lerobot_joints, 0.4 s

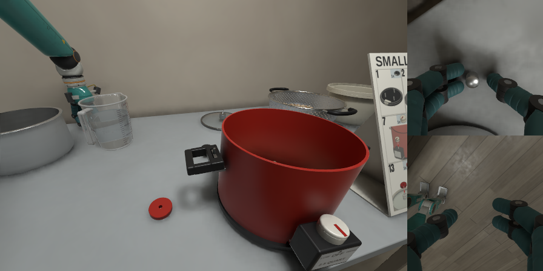R joints 87 87 -58 99 103 -101 107, 441 -375 301, -1 0 -100, 31 -95 0, 40, tips 0 -29 146, 12 28 147, -12 28 147. L joints 68 96 -124 58 -28 48 -116, 246 748 17, 1 -1 -100, 47 -88 1, 26, tips 0 22 146, 12 -20 146, -12 -20 146. Torso joints 474. Base. Head 46 29. Camera 171 65 273, 61 63 -48, 72 -70 0
{"right_j1.pos": 86.9, "right_j2.pos": 87.1, "right_j3.pos": -58.0, "right_j4.pos": 99.2, "right_j5.pos": 103.3, "right_j6.pos": -101.3, "right_j7.pos": 106.9, "right_grip.pos": 32, "right_thumb_x.pos": 0.0, "right_thumb_y.pos": -29.3, "right_thumb_z.pos": 145.5, "right_index_x.pos": 11.5, "right_index_y.pos": 27.9, "right_index_z.pos": 146.9, "right_middle_x.pos": -11.5, "right_middle_y.pos": 27.7, "right_middle_z.pos": 146.6, "left_j1.pos": 67.8, "left_j2.pos": 96.4, "left_j3.pos": -123.5, "left_j4.pos": 57.5, "left_j5.pos": -27.7, "left_j6.pos": 47.9, "left_j7.pos": -115.8, "left_grip.pos": 20, "left_thumb_x.pos": 0.0, "left_thumb_y.pos": 22.3, "left_thumb_z.pos": 145.6, "left_index_x.pos": 11.5, "left_index_y.pos": -20.3, "left_index_z.pos": 146.4, "left_middle_x.pos": -11.5, "left_middle_y.pos": -20.4, "left_middle_z.pos": 146.3, "t1.pos": 473.9, "forward.pos": 0.0, "left.pos": 0.0, "turn_left.pos": 0.0, "pan.pos": 45.8, "tilt.pos": 28.9}

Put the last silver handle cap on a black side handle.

{"right_j1.pos": 86.9, "right_j2.pos": 87.1, "right_j3.pos": -58.0, "right_j4.pos": 99.2, "right_j5.pos": 103.3, "right_j6.pos": -101.3, "right_j7.pos": 106.9, "right_grip.pos": 32, "right_thumb_x.pos": 0.0, "right_thumb_y.pos": -29.0, "right_thumb_z.pos": 145.4, "right_index_x.pos": 11.5, "right_index_y.pos": 28.0, "right_index_z.pos": 146.8, "right_middle_x.pos": -11.5, "right_middle_y.pos": 28.1, "right_middle_z.pos": 146.6, "left_j1.pos": 68.5, "left_j2.pos": 97.0, "left_j3.pos": -123.5, "left_j4.pos": 58.2, "left_j5.pos": -28.6, "left_j6.pos": 48.0, "left_j7.pos": -115.3, "left_grip.pos": 15, "left_thumb_x.pos": 0.0, "left_thumb_y.pos": 17.9, "left_thumb_z.pos": 145.6, "left_index_x.pos": 11.5, "left_index_y.pos": -16.3, "left_index_z.pos": 146.4, "left_middle_x.pos": -11.5, "left_middle_y.pos": -17.0, "left_middle_z.pos": 146.3, "t1.pos": 473.7, "forward.pos": 0.0, "left.pos": 0.0, "turn_left.pos": 0.0, "pan.pos": 45.7, "tilt.pos": 28.9}
